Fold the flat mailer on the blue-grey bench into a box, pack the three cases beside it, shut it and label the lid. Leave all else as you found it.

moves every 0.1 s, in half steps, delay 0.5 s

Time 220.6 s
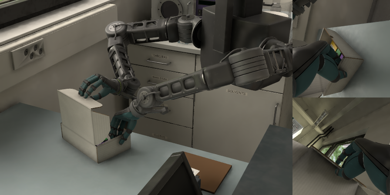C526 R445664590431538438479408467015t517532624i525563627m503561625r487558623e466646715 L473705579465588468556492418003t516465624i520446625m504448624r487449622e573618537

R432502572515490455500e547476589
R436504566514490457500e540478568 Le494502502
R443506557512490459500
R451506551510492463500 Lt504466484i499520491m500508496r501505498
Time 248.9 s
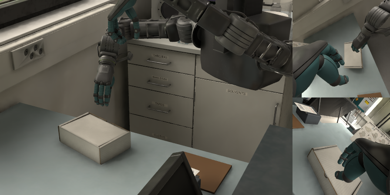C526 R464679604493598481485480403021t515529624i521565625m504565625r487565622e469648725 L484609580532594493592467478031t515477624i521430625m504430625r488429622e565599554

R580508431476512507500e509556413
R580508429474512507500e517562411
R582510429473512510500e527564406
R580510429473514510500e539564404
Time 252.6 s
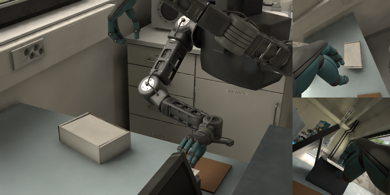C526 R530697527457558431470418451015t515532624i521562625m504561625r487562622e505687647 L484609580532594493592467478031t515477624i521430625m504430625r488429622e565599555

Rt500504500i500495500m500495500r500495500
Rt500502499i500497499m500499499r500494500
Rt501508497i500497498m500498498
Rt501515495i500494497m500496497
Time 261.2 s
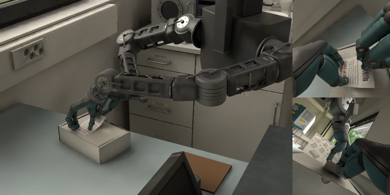C526 R452691605448557437461418458006t514536624i520557625m505557625r488552620e478665735 L439697591497600494596501473035t514478624i521429625m504427625r488427622e550645561

R508500508t501500500 Li499492501
R519500519t501501500r500501500
R532500534t501502500 Lt502500500i499492501
R545500547e512474535
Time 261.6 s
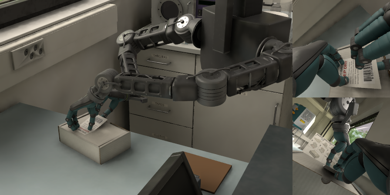C526 R452691604448557437461418458025t514524624i521564625m504565625r488564621e478665734 L439697591497600494596501473035t515478624i521429625m504427625r488427622e550645561

R551502551t502502500 Lt499500500
R551504553t501502500
R538520538506502496500t500503500i500499500r500498500 Lt497500500
R521540513512502493500t500513497i500493498m500496499 Li500496501
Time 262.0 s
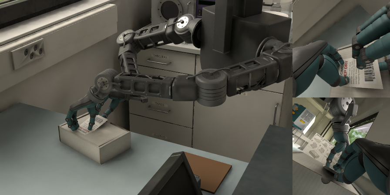C526 R454691606447557437462418458025t515525624i521564625m504565625r488565621e479664737 L439697591497600494596501473036t517478624i521428625m504427625r488427622e550645561

R506556496516502491500t499504500i500498500m500499500 Lt497501500i501497501
R499562486515504489500t501513496i500493498m500496499 Lt496501501i501498501
R493550482514504491500t499500500i500500501m500499500
R485540479510502493500t499495502i500498500m500501501 L506516500i501501500
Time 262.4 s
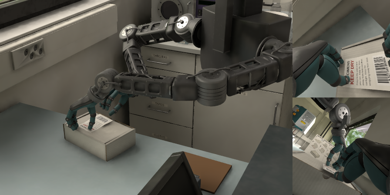C526 R463692617448558437461418457022t516527624i521564625m504565625r488565621e482660744 L439697592497600494596501474037t518478624i520425626m504427625r488427622e550645561

R483540481i500495500 Li501503500
R485534487i500491499 Lt502502500i501506499
Rt500498500i500487498 Lt503498500i502499499
Ri499484497 Lt504490498i502506499m500502499
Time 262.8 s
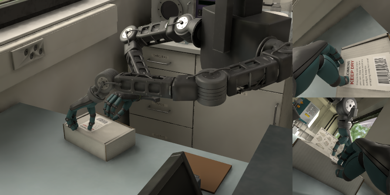C526 R464701616450566444456425451010t516539622i521567626m504561624r488563621e481664741 L438697591496600494597502474039t513478625i520421626m504427625r488427622e550645561

R494530498510502493500i499483497 Lt505480495i501513499m500505499
Ri499481496 Lt506471490i501521498m500508498
Ri499479496 Lt503481493i502519499m500505499
Ri499478495 Lt499521505i502513500m500495501
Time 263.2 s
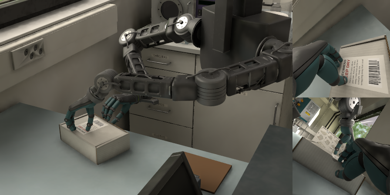C526 R463702613450566444456425451022t515531625i522573627m504563625r488563621e481665739 L438697590497600493597502475040t512477624i519415626m504427625r488427622e550645561

R498530502i498477494 Li502515500m500493502
R502526508i498476493 Li503517500
R503526512510508495500i498474493 Lt499510501i503519499
R499530516508518496500i499473492e495512486 Lt499507501i503521498
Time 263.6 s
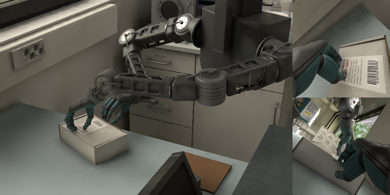C526 R463702613450566444456425451022t515530624i522572627m504563625r488563621e481665739 L438697591496600493597502475013t517453618i518416625m504434624r488427622e550645561

R493534518508520496500i498472491e495512484 Lt499505500i502522497
R485538517i497470490 Li502524496
R479538515i496468489 Li502526495
R475540513510506493500i496467488 Lt500502500i501528494
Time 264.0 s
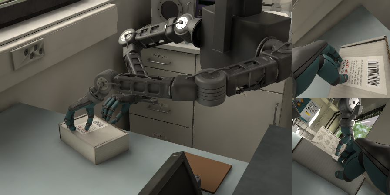C526 R463702613450567444455425451022t515530624i522571627m504563625r488563621e481666739 L438697590496600493597502475038t516475624i519417626m504428625r488427622e550645561

R478540509i494467487 Li501530493
Ri490468487 Li501531493
R494546504 Lt500498500i501531492
Ri489470487m499501500 Lt500497500i501532492
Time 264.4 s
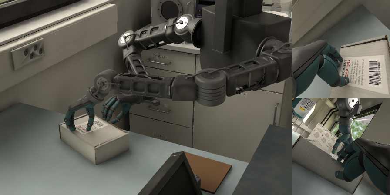C526 R463702614446566447452425455022t515531624i525571627m504563625r488563621e480666737 L438697590496600493597502475043t515480624i520417626m504428625r488427622e550645562

Lt500497500i500533491
R489536515 L515516509t499497500i499534490
R497518516m500502501 L510516507t499497500i499534490
R505510520i501473489 L508516508
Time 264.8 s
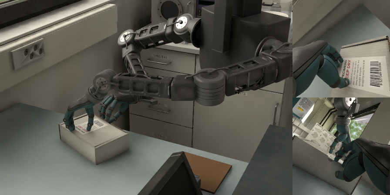C526 R461701614447565446451424456019t515531624i529566626m504563625r488563621e480666738 L437697590496600493597502475044t515483624i521420626m504428625r488427622e550645562

R513512525i502476490m500505502 L508516508t499497500
R518518527i501480491 L508516506i499515494
R515524523504502498500i500493497m500501500 Lt499494500i498510495
R507524514i500517508 L508514502i498508496
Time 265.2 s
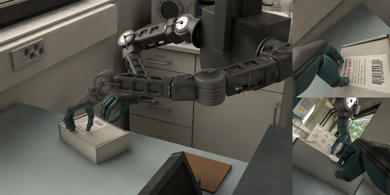C526 R461700613446566447452425455016t515531624i518562624m504561624r488563621e480666737 L437697589496600493597502476037t516481624i521430625m504428625r488427622e550645563

R502534508i501519508m500490497 Lt499493500i499505497
R498538504i501517506m500486497 Li500503498
R492538498504500496500i501509503m500482497 Li500501499
R488536495 Lt500494499i499500500
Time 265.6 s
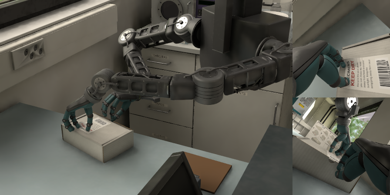C526 R463701618446568451450427454011t515530624i520540616m504572627r488563621e481665740 L437697590499600493597500475032t515482625i522441623m504427625r488427622e548645564

R483536491m501479496 Li499498500
R481536489m501477496 Li500496501
R483536491m501476496 Li500494501
R490534495m501474495 Li500493502
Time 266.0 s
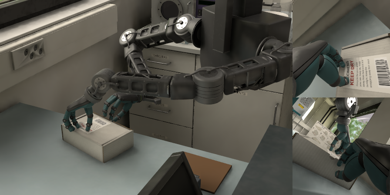C526 R463703618445566450451425455023t515530624i521560624m504577627r488563621e481666740 L437697590499600493597499474031t515479625i522439623m504427625r488427622e549645564

R492536496i500506501m501473495 Li500491502
Ri500508501m501473494 Lt502496500i500489503m500501500
Ri500510502m502472494 Lt502497500i501488503
Ri500511503m502472493 Li501487503
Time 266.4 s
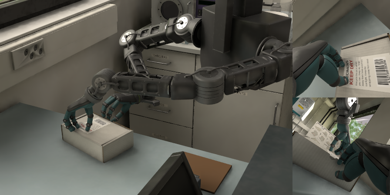C526 R461703616444566450452425455020t515530624i521558624m503572625r488563621e481667738 L437697590499600493597499474031t514478624i521437623m504427625r488427622e549645564

Ri501511503 Lt503500500i501488502
Ri501511503 Li501488502
Ri501511503m503471491 Lt502501500i501488501
Ri501512503m503470490 Lt501502500i501489501
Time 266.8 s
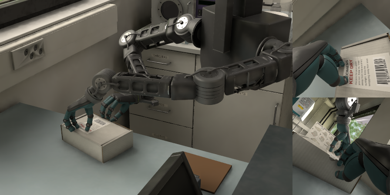C526 R461702616444565450453424455018t515530624i521557623m502570626r488563621e481667738 L437697590498600493597500474030t514476624i520435624m504427625r488427622e549645564

R498538502m502470489 Lt501503500i501489501
R500528500i500512502m501469489 Lt501504500
R498518500m502469488 Lt501504501i501490501
R502518498i500513502
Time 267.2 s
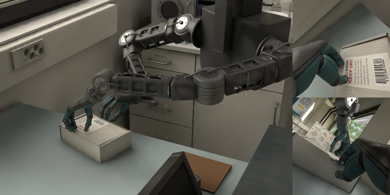C526 R460702616443565450453424455020t515530624i521560625m502571628r488563621e481667738 L437697589497600493597501474031t516475624i521430625m504428625r488427622e549645563

Lt500503501
Ri501515503m505472487
Ri502516503m506472486 Lt499504501i501493501
Ri502517503 Lt499504501
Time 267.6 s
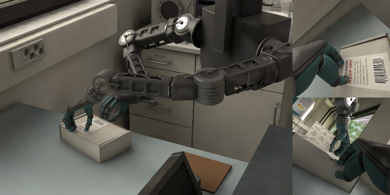C526 R460701616444566450452425455019t515530624i521561625m507569627r488563621e481666738 L437697590497600493597501474035t516477624i521428625m504428625r488427622e549645563

Rm502471485 Li501495501
Ri501517503 Lt500504500
Ri501518503m502471484 L512512507t499504500i500496501
Ri500519504 L519512515i500496501
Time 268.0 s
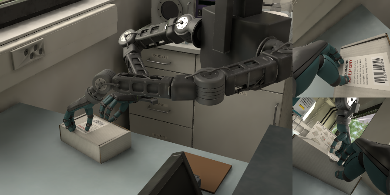C526 R460701615445567450452426454018t515530624i521560624m502567627r488563621e480666738 L437697590497600493597501474036t516478624i521425625m504428625r488427622e549645563

R504524500m499471483 L527512522t500501500i501498501
Ri501520504 L532512532t500498500i502502501
Ri501521503 L536512542i504506500
Ri501524503m499472483 L541512550t500498500i505511500
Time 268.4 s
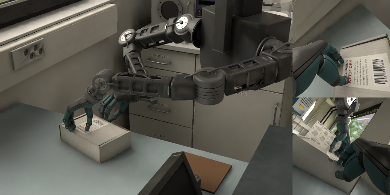C526 R460701616445567450451426454018t515530624i522560624m506566627r488563621e480665739 L437697590497600493597501474038t515479625i521425626m504428625r488427622e549645563

Ri501527504 L543512550i506517499
Ri501531506m499476486 L543512552i507524499
Ri502535506 L545514555t503502500i508530499
Ri502538507m500480489 L550516559i509537499
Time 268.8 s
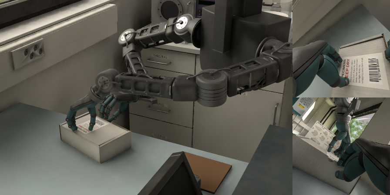C526 R460701616445567450451426454015t515530624i521557624m506564625r488563621e481665739 L440697592496600493597502476045t515480625i517413627m504428625r488427622e552645559

Ri503542507m500483490 L550518559t503503501i510543498
Ri503544508m500485492 L547520557i510550495
Ri503547508m500487494 L543522554t500501500i511553495m502501501
Ri504550508m500489495 Li511558492
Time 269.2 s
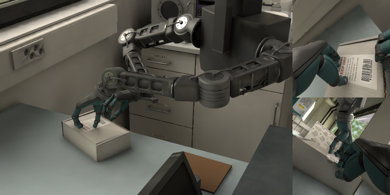C526 R461700616446567450451426454008t515530624i520550620m505557622r488563621e481665739 L445697597496600491598502478047t513477624i513402624m503427625r488427622e553645556

R488536493504502496500i504550508m499491496 Lt499499500i511556495m502501502
Rm498493497 Lt499499500i511558493m502501502
Rm499494499 Li512556495m503501502
Rm499496500 Li511558493
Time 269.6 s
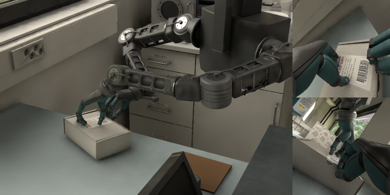C526 R462699617446568450451426454004t515531624i520546618m505553620r488563621e481664740 L447696600495599491598504481053t516480625i511398623m503427624r488427622e554644554

Rm499497501 Li512556495
Ri505549508m500499502 Li511558493
Rm500501503 Li512556495
Ri505549508m499503504 Li512558493m502501502
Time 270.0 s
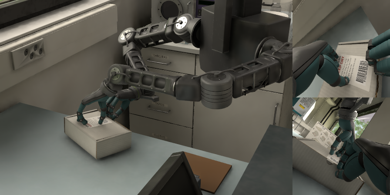C526 R462699617446568450451427453005t515531624i520546618m504554620r488563621e481664740 L447696600495599491598504482052t515479625i511398623m503427625r488427622e554644554

Rm500504504 Li513556495
Rm500505505 Li513558493
R486532493m500503504 Li515558497m500501500
Rm500500503 Li513567496m499499499
Li513568498
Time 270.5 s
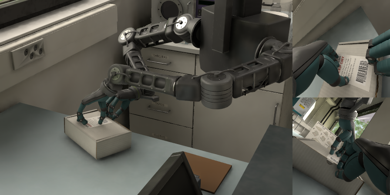C526 R462700617446568450450427453006t515531624i520548619m504555621r488563621e481664740 L447696600495599491598504482052t515479625i510397623m504427625r488427622e554644554

Rm501492498r500498500 Li512565497
Ri502524500m501484495 Li498498502m500499500
Ri501521500m502480494r500492499 Li499479508
Ri500519500m502478493r500491499 Li498478507m501499501
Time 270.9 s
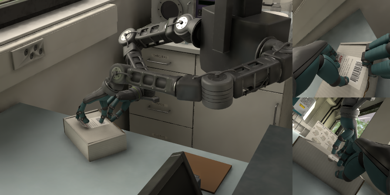C526 R462701616447568450451427453018t515531624i521559624m503568628r488564621e481665739 L448695603493600493598506480056t515479625i510388618m504429627r488427622e555644554

Ri500517500m502477492r500490498 Li497488502m502499501
Ri498487499m501478491r501492498 Li498489502
Ri498476499m500480492r501494499 Li498490502
Ri498479498m500480492 Li498489502
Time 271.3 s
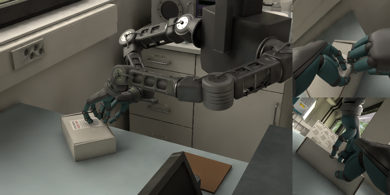C526 R461702616446568451451427453029t515530624i523572627m503576630r487570623e481666739 L452698606497600493597502475027t515479624i525445621m503428625r488427622e554645554

Ri499488498 Li499488502
Rm501481492r500496499 L500506496i499488502
Ri500495499r500497499 L487500487i500488502
Rm501482493r500498499 L477498481i500489501m499500500
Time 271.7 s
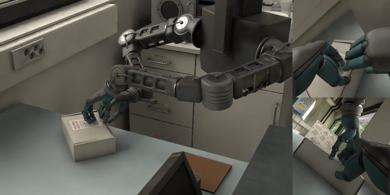C526 R459701615445568450451426454029t515530624i522580627m505568626r487563621e480666738 L452698606497600494596501474033t515479624i521433624m505428625r488427622e554645554

Ri500495499m501482493 L473498482
Ri500495499m501482493r500499500 L475500483i501497500
Ri500494499r500500501 L479502485i501500500
Rm500482493r500501501 L481502487i501502500
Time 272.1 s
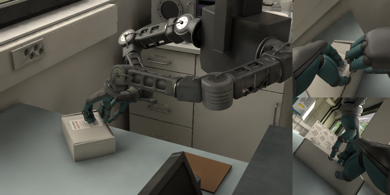C526 R460701615445567450451426454020t515530624i521566626m504565625r488561621e480666738 L451697605498600494596501473036t515479624i520428625m505427625r488427622e554645555

Ri499494499 L481500487i500504500
Ri499494499r500502500 L483500489i500504500
L487496491i500504500
Ri500494498 L492494494i500504499
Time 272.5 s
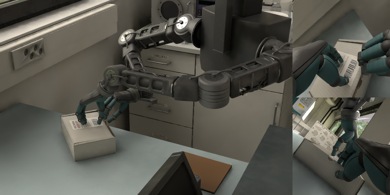C526 R460701615445567450451426454019t515530624i522565626m505564625r488561621e480666738 L445697601498600493596500474040t515479624i521420626m504427625r488427622e551646559

Rr500501500 L496492498
L500494500
Rm501485494
L502500502
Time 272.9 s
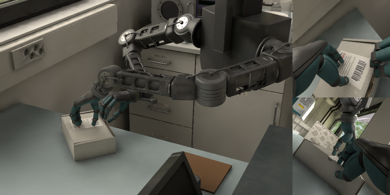C526 R460701615445567450451426454018t515530624i521564626m503563625r488562621e480666738 L441697598498600493597500474038t515479624i521424626m504427625r488427622e550646563

hold
Rm502486495
Ri499495499
Rm501487495
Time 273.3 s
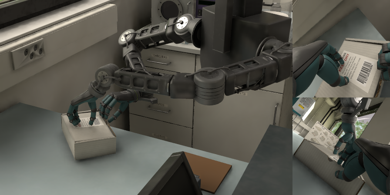C526 R460700615446567450451426454017t515530624i521563625m503561624r488563621e480666738 L439695597498600493597500474037t515479624i521428625m504427625r488427622e549645563

L506504504
Rm500487495
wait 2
R500512506 L504500502
R502498506m500488496 L504496502
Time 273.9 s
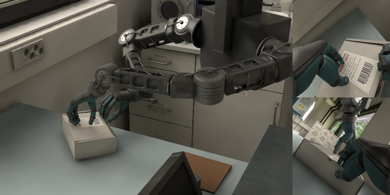C526 R460700615445567450451426454017t515530624i521563625m505562625r488564621e480665738 L439695597498600493597500474037t515479624i521428625m504427625r488427622e549645563

R502488506e494484500 L500496504500504500500
R508482506502502498500m499492497 L496498506500508500500
R524486507500508498500i501503501m499497498 L492500508500512500500
R542496506500512500500i501504501m499505501 L490500509502514498500
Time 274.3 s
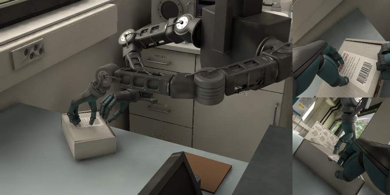C526 R460700615446568450450427454015t515530624i521561625m505560624r488564621e480665738 L440695598498600493597500474036t515479624i521428625m504427625r488427622e549645563

R540516500500516500500i501504501m500510504 L490502509502516498500
R524530495500518500500m500510503 L490500509500516498500
R507544486500520500500m500506502 L488500509500516498500e488492529
R497546480500520500500m500503501 L488500509500516498500e490488529
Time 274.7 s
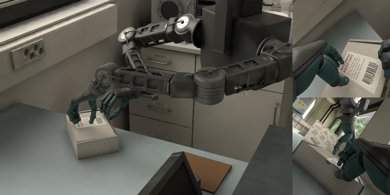C526 R462697617446569453448428454009t515531624i520559624m504551621r488564621e479664738 L439694599498600493595500469036t515479624i521428625m504427625r488427622e548645564

R487530481500512500500 L492500506500512500500e491494521
R481512485500504500500 L494500506502508500500e495496516
R479502491 L496500504502506500500
R482502493
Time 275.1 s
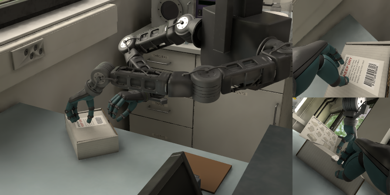C526 R468703616440569460442428461017t515531624i521562625m504562625r488564621e480674730 L437694601499600494591499458036t515479624i521428625m504427625r488427622e546645570

R486500495
R492500496m500501500 L500500500
hold
R498500500
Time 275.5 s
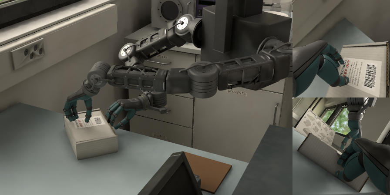C526 R464707613438569463440428465017t515530624i521563625m504563625r488564621e480678725 L436694602499600495587499451036t515479624i521428625m504427625r488427622e544644574

hold
hold
Rm500501501
hold
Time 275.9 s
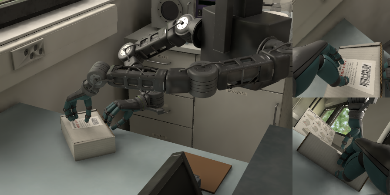C526 R463707612438569463440428465017t515530624i521563625m504563625r488564621e480678725 L436694602499600495587499451036t515479624i521428625m504427625r488427622e544644574

R498500500 L496498496
Rm500501500
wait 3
L500508500
L498516502
